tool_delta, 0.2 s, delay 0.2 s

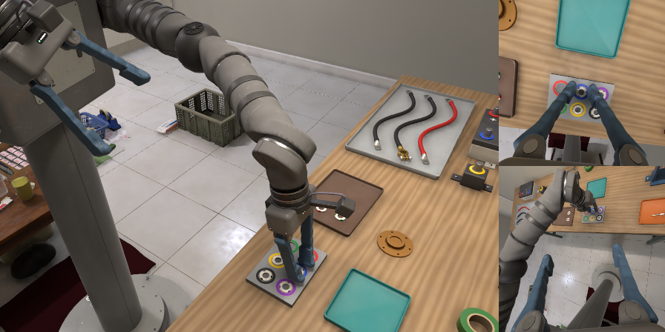R -197 279 511, 59 79 15, -28 38 -88, 124. L 88 585 462, 16 98 -11, -56 0 -83, 26. Camera 613, -1 60 80, 100 1 0

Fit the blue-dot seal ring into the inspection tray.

L502498456498510504500
